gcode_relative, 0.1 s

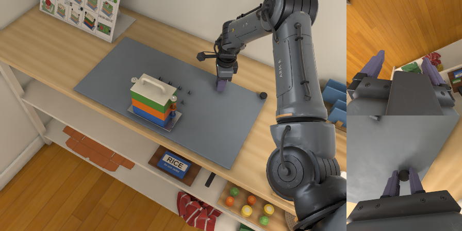R -78 -768 883, 0 0 -100, -32 -95 0, 26. L 385 -75 833, 0 0 -100, 0 -100 0, 94. Base. Camera 360 -93 1794, -20 -53 -82, -95 32 2

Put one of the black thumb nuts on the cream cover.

T1 G91 G1 X0.0 Y0.0 Z9.8 A0.0 B0.0 C0.0 S0.0
